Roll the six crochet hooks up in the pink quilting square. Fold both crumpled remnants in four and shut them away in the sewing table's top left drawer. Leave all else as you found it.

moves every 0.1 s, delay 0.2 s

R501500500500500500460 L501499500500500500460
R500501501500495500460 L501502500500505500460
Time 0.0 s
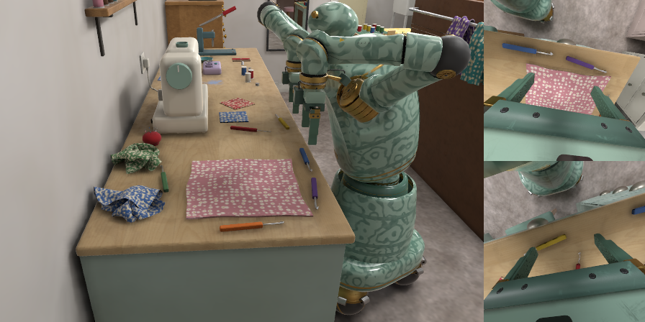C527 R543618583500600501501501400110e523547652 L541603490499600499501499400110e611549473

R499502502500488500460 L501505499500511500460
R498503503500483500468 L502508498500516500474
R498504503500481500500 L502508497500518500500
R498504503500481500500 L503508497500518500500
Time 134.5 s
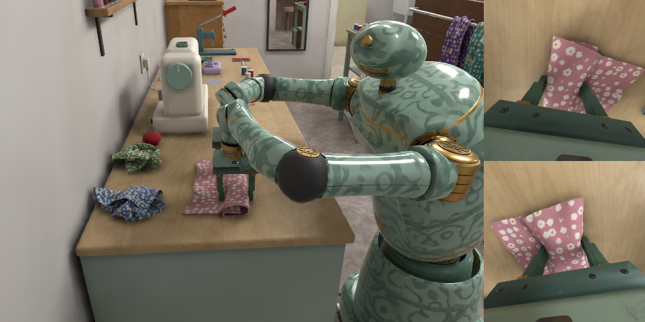C527 R491638501500600500600500506064e515595569 L492637464500600500400500494065e524583399

R500500500500500500495 L501500500500500500495
hold
R501500500500500500495 L501500500500500500495
hold
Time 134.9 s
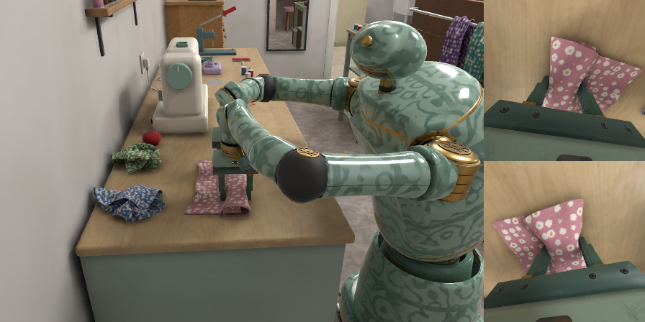C527 R491638501500600500600500506055e515595569 L492637464500600500400500494055e524583399

R500500500500500500495 L501500500500500500495
hold
R500500500500500500495 L501500500500500499495
hold
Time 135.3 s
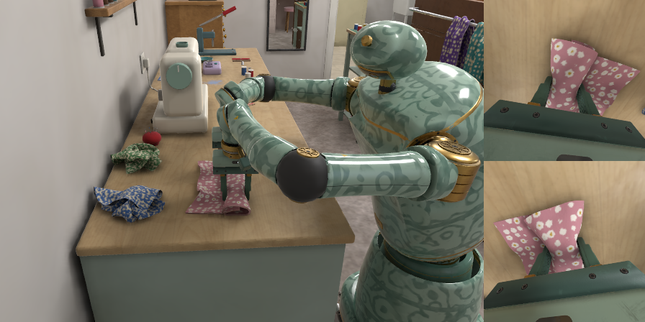C527 R491638501500600500600500506048e515595569 L492637464499600500400499494046e524583399

R501500501500500500495 L500500500500500500495
hold
R501500500500501500495 L501500500500500500495
hold
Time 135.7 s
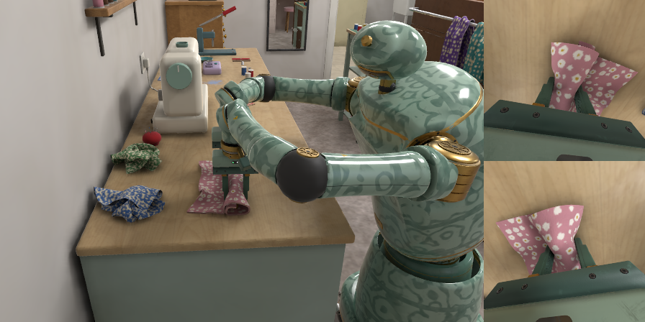C527 R491638501500600500600500506040e515595569 L492637464500600500400500494037e524583399

R501500500500500500495 L501500500500500500495
hold
R501500500500500499495 L501500500500500500495
hold
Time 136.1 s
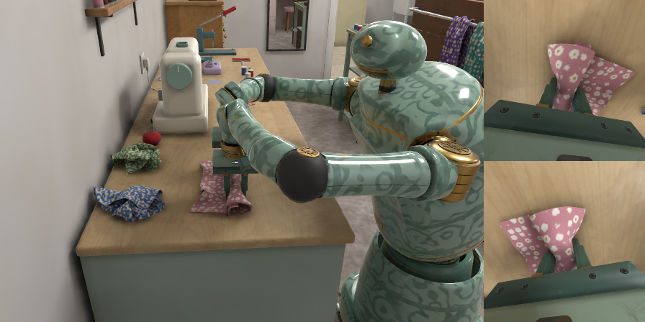C527 R491638501500600500600500506031e515595569 L492637464500600500400500494029e524583399

R500500500500500500495 L501501500500500499495
hold
hold
hold
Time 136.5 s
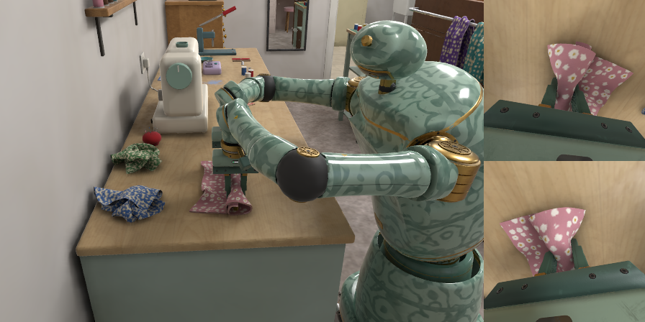C527 R491638501500600500600500506026e515595569 L492637464500600500400500494025e524583399

R501500500500500500495 L500501500500500500495
hold
R501500500500500500505
hold
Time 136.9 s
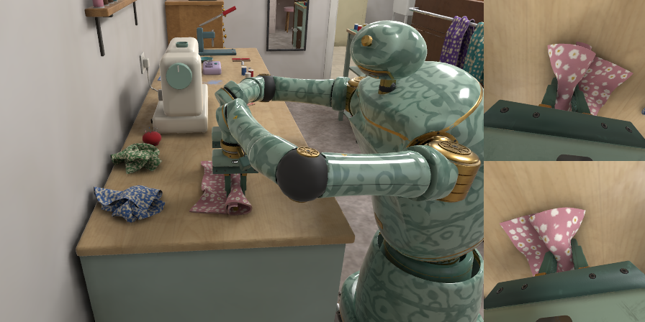C527 R491638501500600500600500506025e515595569 L492637464500600500400500494024e524583399

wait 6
R501500500 L500501500
hold
hold
hold
hold
R501500500
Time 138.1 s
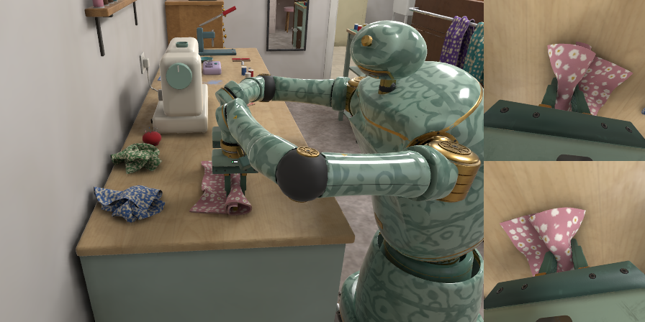C527 R491638501500600499600500506025e515595569 L492637464500600500400500494024e524583400

hold
L499501500
hold
L500502500
L500502500500500500505
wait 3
